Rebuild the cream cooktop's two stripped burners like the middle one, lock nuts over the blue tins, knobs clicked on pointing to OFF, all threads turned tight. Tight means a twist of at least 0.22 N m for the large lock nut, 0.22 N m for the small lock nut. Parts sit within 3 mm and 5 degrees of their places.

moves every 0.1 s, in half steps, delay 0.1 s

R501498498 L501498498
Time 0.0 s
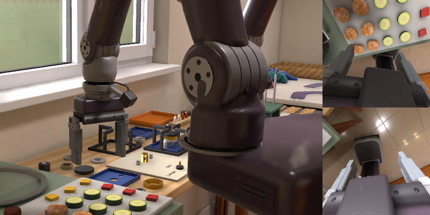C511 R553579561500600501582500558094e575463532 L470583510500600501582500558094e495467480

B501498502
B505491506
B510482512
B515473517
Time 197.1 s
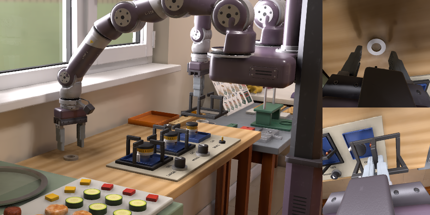C511 R538589732500600500548500588010e550463723 L431619650500600500577500564062e478513633

R455560465500500500500
R473564476
R488548487
R498520494
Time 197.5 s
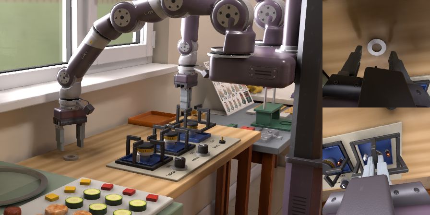C511 R527601724500600500549500587010e538475718 L431619650500600500577500564062e478513633

Re474500511
R504496499
Re474500511
hold
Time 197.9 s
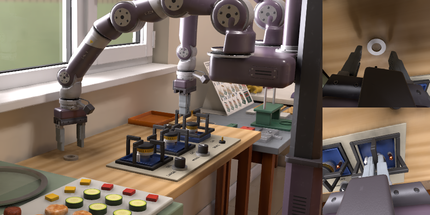C511 R526604724500600500548500588010e537478718 L431619650500600500577500564062e478513633

hold
R504500499499500498500
R504504499
R504512499
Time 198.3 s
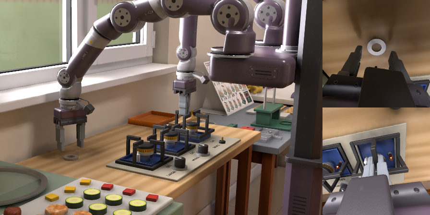C511 R526605724500600500548500588010e537479718 L431619650500600500577500564062e478513633

R504516499
R502516499
R502512499
R502504499
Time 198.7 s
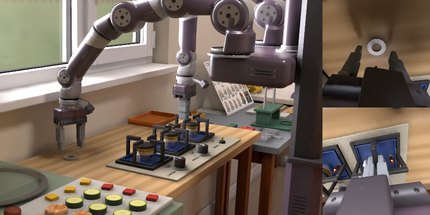C511 R526609724500600500548500588010e536483718 L431619650500600500577500564062e478513633

R504498499
hold
hold
L502516499
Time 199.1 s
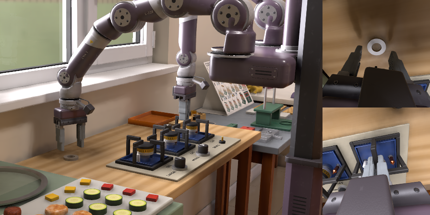C511 R526610724500600500548500588010e536484719 L431619650500600500577500564062e478513633

L501532502
L501538502
L502534499
L502520499
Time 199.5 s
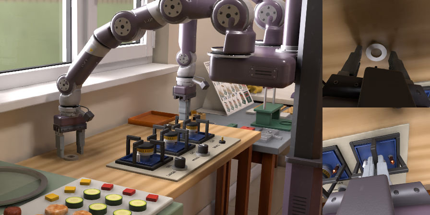C511 R526610724500600500548500588010e536484718 L431626650500600500577500564062e478520633

L502506499
hold
hold
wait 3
L504496501
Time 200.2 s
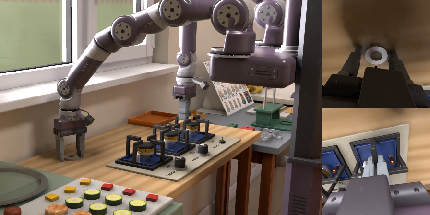C511 R526610724500600500548500588010e536484718 L431628651500600500577500564062e479523633

hold
hold
L502498499
hold
R502500499500500500510 L502498499500500500460
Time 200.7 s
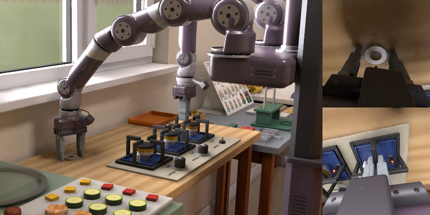C511 R526610724500600500548500588010e536484718 L431628651500600500577500564062e479522633

R502500499500500500508 L502498499500500500460
L502498499500500500460
L502496499500500500490
R504488499 L504484501500500500490
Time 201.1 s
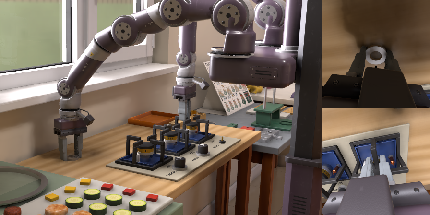C511 R526610724500600500548500588018e535484719 L431628651500600500577500564043e479523633

R504466501 L509462502500500500490
R514454513 L527450509
R531456531 L556454522
R545464550 L579462532
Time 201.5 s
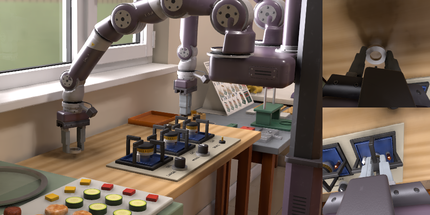C511 R528603726500600500548500588018e538478719 L435621652500600500577500564043e479514634

R553470564 L591466537
R557474569 L594468538
R557478571e558482552 L594468538
R559484571e563490547 L594468538
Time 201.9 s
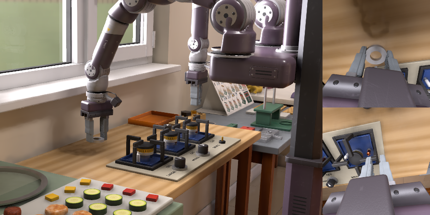C511 R540597739500600500548500588018e547472729 L453614660499600500577501564043e485499641

R560488573e560496550 L594468538e526474520
R556494566500500500500 L596470538
R547500556 L594468538500502500500
R534502538 L593468536
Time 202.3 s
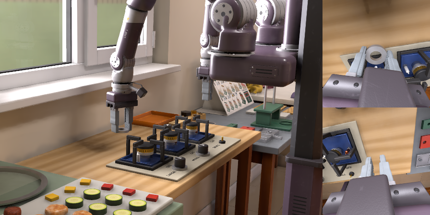C511 R552595754500600500548500588018e559470740 L473607669499600500577501564043e496488649

R516500519 L593470536
R503498503 L593472536
L593474536
L596480538
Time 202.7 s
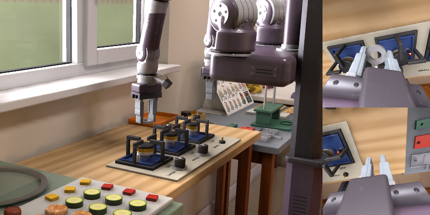C511 R555596758500600500548500588018e563471743 L493601677499600500578501563043e508480656

L598490539
L598496539
L598500539
L596506540
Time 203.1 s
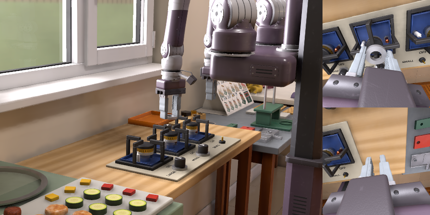C511 R555596758500600500548500588018e563471743 L514599686499600500578501563043e523477663

L594516538
L594524538
L593532536
L591536537
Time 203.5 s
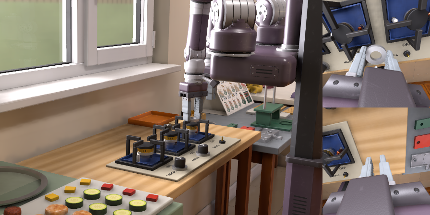C511 R555596758500600500548500588018e563471743 L532603693500600500578500563043e537480670

L591536537502502499500
L589538536
L584542533
L568548527
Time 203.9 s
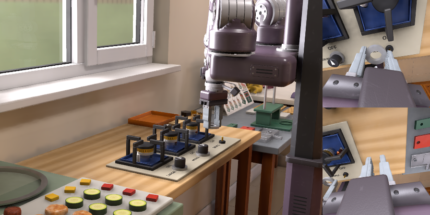C511 R555596758500600500548500588018e563471743 L553612702499600500578501562043e551489675

L542556517
L521546507
L509522502
hold
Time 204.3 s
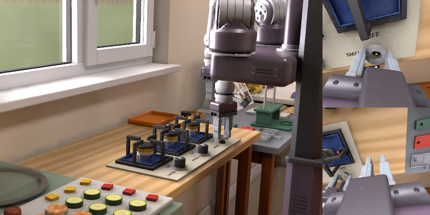C511 R555596758500600500548500588018e563471743 L561622705500600500578500562043e558500678

hold
hold
hold
L499504498
L499508498
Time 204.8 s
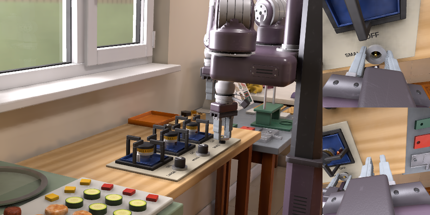C511 R555596758500600500548500588018e563471743 L562622705500600500578500562043e559500678

L499516498
L499520498
L501514498
hold
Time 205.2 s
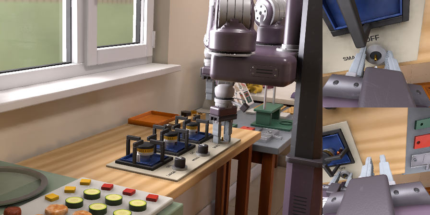C511 R555596758500600500548500588018e563471743 L561626705500600500578500562043e558504678

hold
hold
R501498498500500500530 L499498496498500501514
hold
hold
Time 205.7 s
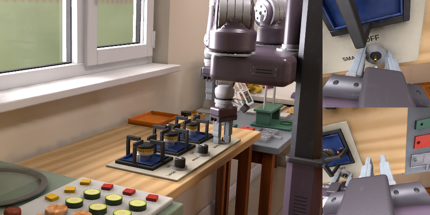C511 R555596758500600500548500588033e563471743 L561626705500600500578500563049e558504678

hold
L499486496
L497462488
R484502494 L486448471
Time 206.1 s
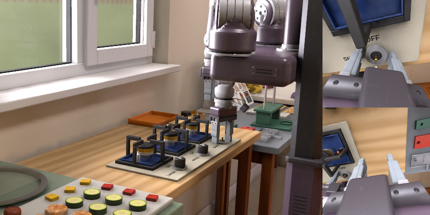C511 R555596758500600500548500588048e563471743 L561625705500600500578500562057e558503678

R454510490 L471446448
R427520485 L457456427
R412528483 L452468416
R408536484 L449476414
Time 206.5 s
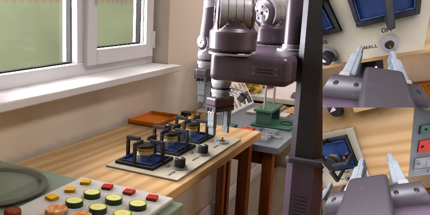C511 R546598756500600500548500588048e556474741 L556615695500600500578500562057e554491675

R410542483 L451476414
R411546485e466530491 L453476413e456472460
R413548485 L453478413
R421548485 L451478414
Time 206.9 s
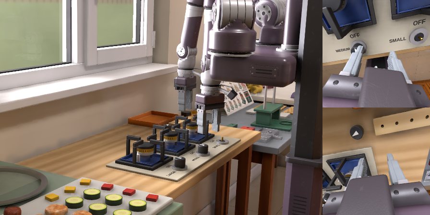C511 R527608754501600500548500588048e543485737 L544610678500600500578500563057e545483668

R434544487 L449476414
R456532491 L451478412
R478512496 L453478411
R495500497 L453478413
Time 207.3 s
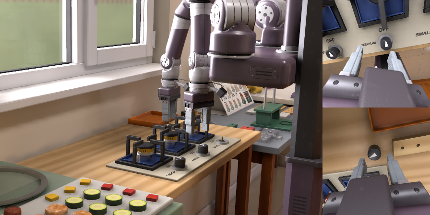C511 R514616752501600500548500588048e535497734 L534605662500600500578500562057e533478658

L451478414
L451478414500500500500
L451478414
L501500498500500500500
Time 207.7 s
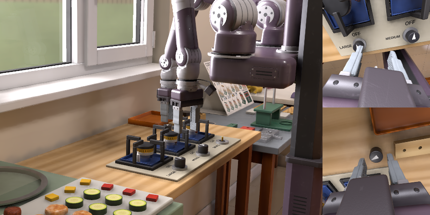C511 R512617751500600500548500588048e535497733 L522600642501600501578499562057e518473645

hold
hold
L502498501
hold
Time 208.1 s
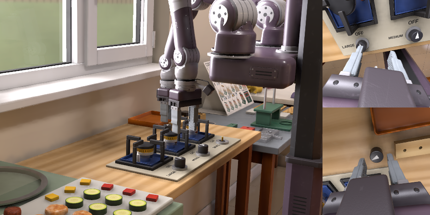C511 R512617752500600500548500588048e535497733 L522600642501600501578499562057e518474646

hold
R499508496
R499524498
R501534498 L502498499
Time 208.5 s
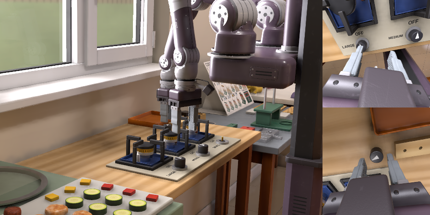C511 R512618751500600500548500588048e535498733 L522600641501600501578499562057e518474646

R501536498
R501524498
R501510498
hold
